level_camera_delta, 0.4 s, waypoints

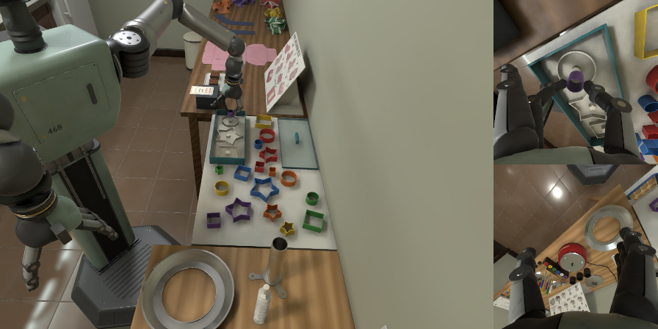R -310 540 288, 0 100 0, 62 0 79, 126, tips 0 -75 145, 23 74 147, 0 74 147, -23 74 147. L -35 816 1182, -5 100 4, 86 7 -50, 24, tips 0 21 145, 23 -92 138, 0 -21 147, -23 -92 138. Base. Camera 896, 3 70 71, 100 -5 0

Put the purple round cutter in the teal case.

R500500499500500500500 L499519501500500499486t500496499i500496496m500506499r500496496 B500500499
